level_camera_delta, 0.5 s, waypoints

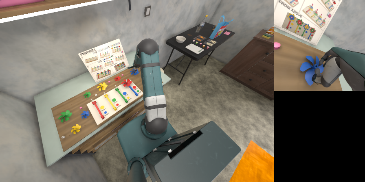R -20 718 734, 0 100 -1, -15 1 99, 10, tips 18 30 107, 17 65 108, 7 44 74. Base. Camera 752, 0 84 55, 100 0 0

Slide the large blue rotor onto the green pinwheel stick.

R503503505501501500499t500500500i500500500m500500500 B500500500
